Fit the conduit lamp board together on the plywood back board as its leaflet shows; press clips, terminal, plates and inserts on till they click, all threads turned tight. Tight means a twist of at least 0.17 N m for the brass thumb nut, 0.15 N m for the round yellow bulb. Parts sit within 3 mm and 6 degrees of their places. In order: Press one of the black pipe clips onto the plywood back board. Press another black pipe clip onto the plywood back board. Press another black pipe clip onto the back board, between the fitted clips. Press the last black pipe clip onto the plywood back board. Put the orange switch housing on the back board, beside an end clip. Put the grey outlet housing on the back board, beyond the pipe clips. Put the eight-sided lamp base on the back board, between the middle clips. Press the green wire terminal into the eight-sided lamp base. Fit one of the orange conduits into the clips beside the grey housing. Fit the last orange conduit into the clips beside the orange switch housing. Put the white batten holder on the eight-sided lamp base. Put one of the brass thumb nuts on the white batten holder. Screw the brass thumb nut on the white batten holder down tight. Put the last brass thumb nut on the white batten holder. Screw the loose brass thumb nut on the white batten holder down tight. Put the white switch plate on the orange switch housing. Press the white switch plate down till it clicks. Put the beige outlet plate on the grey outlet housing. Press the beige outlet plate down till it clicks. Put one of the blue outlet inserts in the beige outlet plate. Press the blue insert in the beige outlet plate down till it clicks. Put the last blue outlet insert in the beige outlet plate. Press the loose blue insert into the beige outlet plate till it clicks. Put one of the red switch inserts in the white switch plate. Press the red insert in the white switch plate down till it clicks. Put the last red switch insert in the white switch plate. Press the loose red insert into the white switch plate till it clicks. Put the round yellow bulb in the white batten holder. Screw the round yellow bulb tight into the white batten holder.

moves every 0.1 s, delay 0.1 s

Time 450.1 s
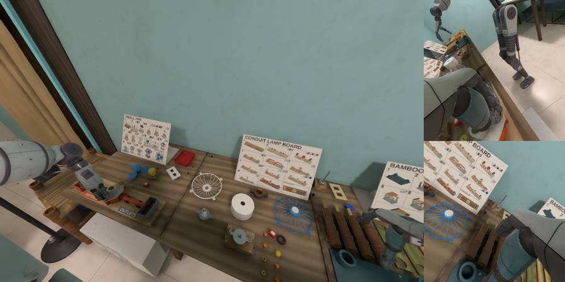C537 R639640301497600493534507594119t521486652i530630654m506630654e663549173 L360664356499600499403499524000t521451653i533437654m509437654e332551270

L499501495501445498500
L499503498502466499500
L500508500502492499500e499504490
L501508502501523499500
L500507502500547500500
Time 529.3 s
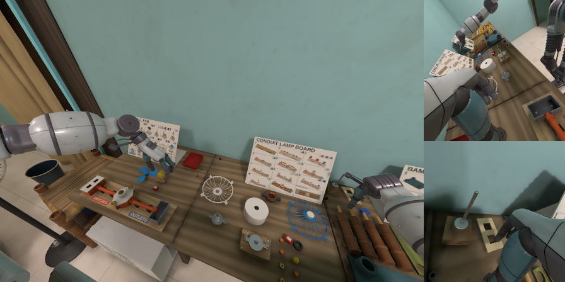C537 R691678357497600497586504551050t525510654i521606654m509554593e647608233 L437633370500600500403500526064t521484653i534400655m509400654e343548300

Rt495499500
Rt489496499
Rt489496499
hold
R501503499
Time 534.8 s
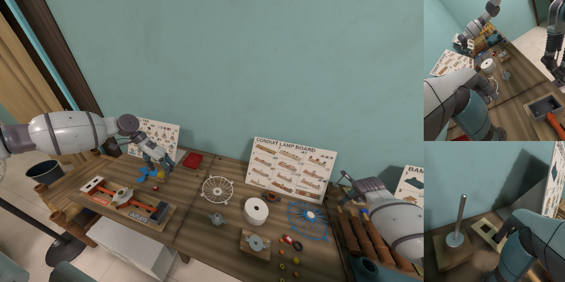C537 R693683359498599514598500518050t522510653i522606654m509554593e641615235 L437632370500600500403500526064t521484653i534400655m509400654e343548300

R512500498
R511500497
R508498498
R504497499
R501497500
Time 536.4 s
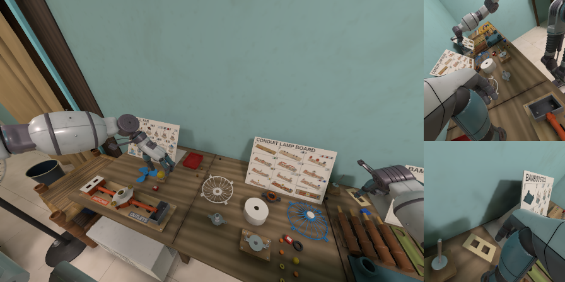C537 R696659356498599514598499518050t522510653i522606654m509554593e648607229 L437633370500600500403500526064t521484653i534400655m509400654e343548299

R483461483
R483466482
R486474485
R489483490
R494491495
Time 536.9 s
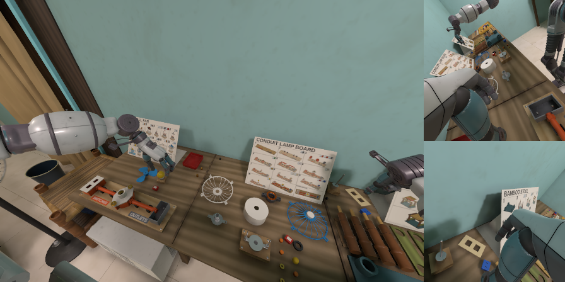C537 R688640347499599514598499518050t522510653i522606654m509554593e654600220 L437633370500600500403500526064t521484653i534400655m509400654e343548300

hold
hold
hold
R500500500
B500499500
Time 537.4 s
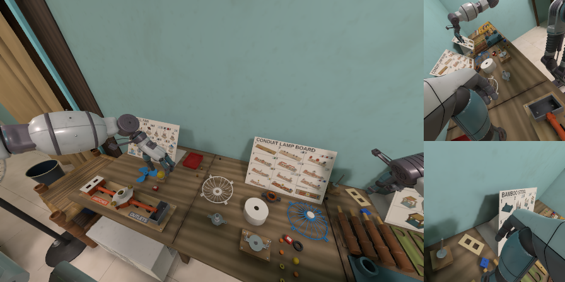C537 R686637346498599514598500518050t522510653i522606654m509554593e654599219 L437632370500600500403500526064t521484653i534400655m509400654e343548299

B500497500
B500494500
B500491500
B500489500
B500487500
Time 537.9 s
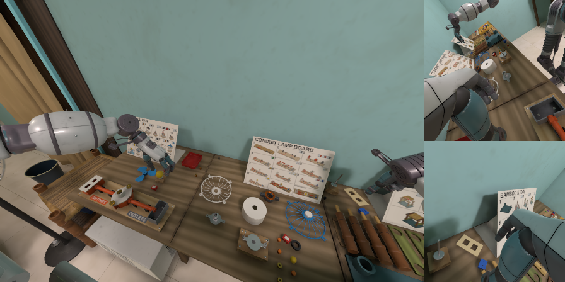C537 R686637346498599514598500518050t522510653i522606654m509554593e654599219 L437633370500600500403500526064t521484653i534400655m509400654e343548299

B500484500
B500482500
B500480500
B500478500
B500476500
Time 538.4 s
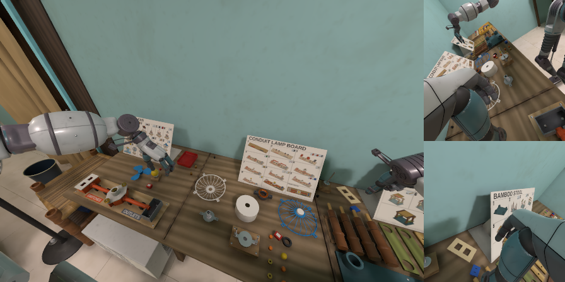C537 R686637346498599514598500518050t522510653i522606654m509554593e653599219 L437633370500600500403500526064t521484653i534400655m509400654e342548300

B500474500
B501472500
B501470501
B500469501
B500467500
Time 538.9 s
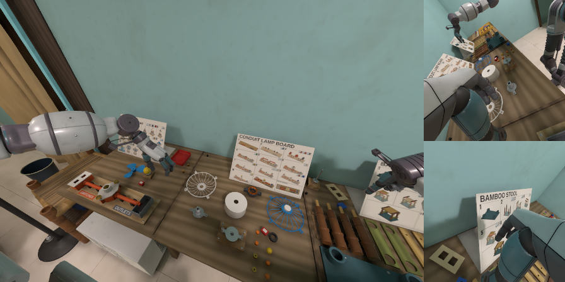C537 R686637346498599514598500518050t522510653i522606654m509554593e654599219 L437633370500600500403500526064t521484653i534400655m509400654e343548299

B500466500
B500465500
B500464500
B500462500
B500462500
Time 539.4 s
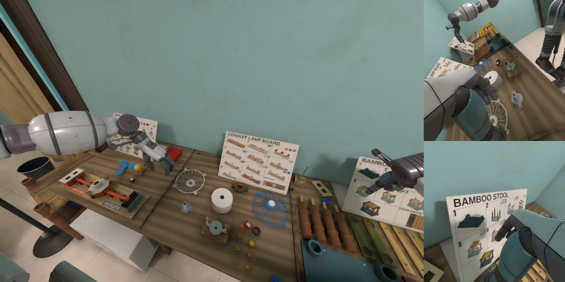C537 R686637346498599514598500518050t522510653i522606654m509554593e652599220 L437633370500600500403500526064t521484653i534400655m509400654e341548300

B500461500
B500461500
B501460501
B501460501
B500460500
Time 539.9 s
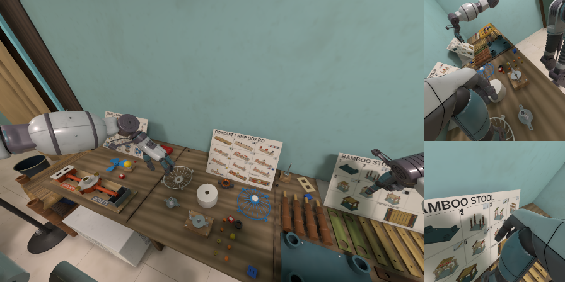C537 R686637346498599514598500518050t522510653i522606654m509554593e652599220 L437632370500600500403500526064t521484653i534400655m509400654e341548301

B500461500
B500461500
B500461500
B500461500
B500462500
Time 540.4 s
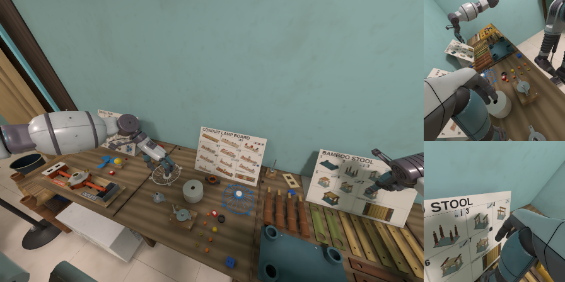C537 R686637346498599514598500518050t522510653i522606654m509554593e654599219 L437633370500600500403500526064t521484653i534400655m509400654e343548300

B500463500
B500465500
B501466501
B501467501
B500468500
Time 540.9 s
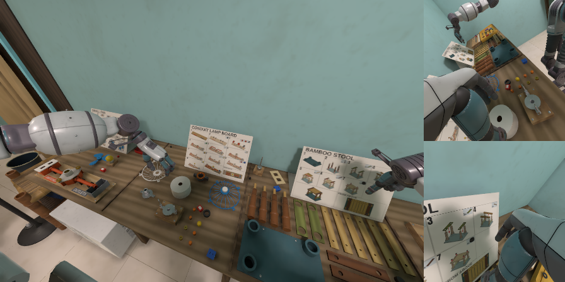C537 R686637346498599514598500518050t522510653i522606654m509554593e654599219 L437632370500600500403500526064t521484653i534400655m509400654e343548300

B500470500
B500471500
B500473500
B500475500
B500477500
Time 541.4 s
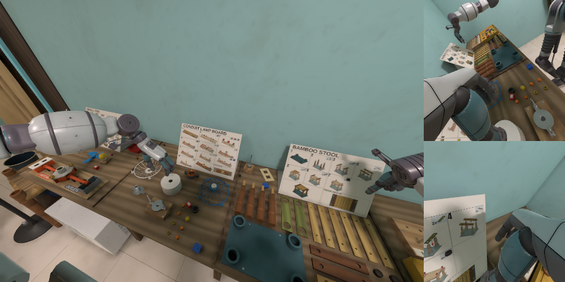C537 R686637346498599514598500518050t522510653i522606654m509554593e653599220 L437632370500600500403500526064t521484653i534400655m509400654e341548300

B500479500
B500482500
B500484500
B500486500
B500488500
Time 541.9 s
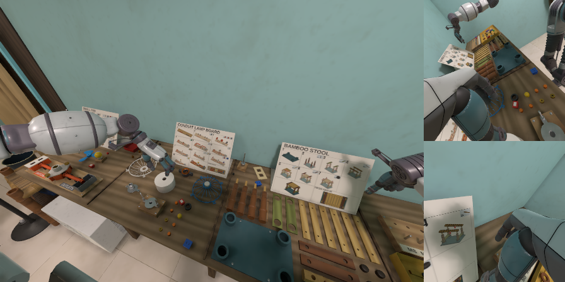C537 R686637346498599514598500518050t522510653i522606654m509554593e654599219 L437632370500600500403500526064t521484653i534400655m509400654e343548300

B500491500
B500493500
B500495500
hold
hold
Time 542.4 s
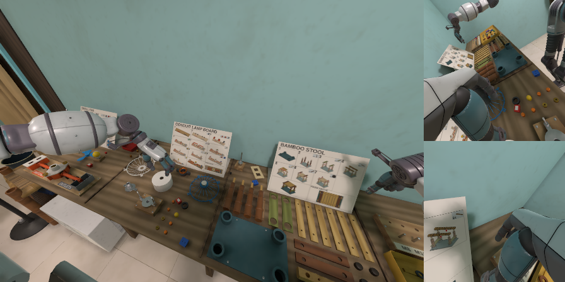C537 R686637346498599514598500518050t522510653i522606654m509554593e654599219 L437632370500600500403500526064t521484653i534400655m509400654e343548300

hold
R491499492499496499500 L511501504500499500500t500503500i500497500m500497500
R481498482499492499500 L525502509500498500500t500504500i500496500m500496500
R474498473498489499500 L538502513500498500500
R468497467497487498500 L546503515500497500500
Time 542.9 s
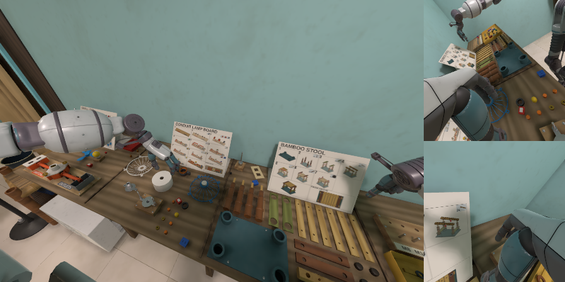C537 R679637339498599512596498528050t522510653i522606654m509554593e656597210 L447633374500600500403500523071t521487653i534396655m509396654e348548307

R465497464497485498500e510474457 L549503517500497500500
R463496464497484499500e511468457 L549503517501497499500
R463495464497484500500 L550503517501496499500e529498534
R462497464497485500500 L549505516500496500500e532498534
R463495464497485500500 L550502518501496500500e533498532
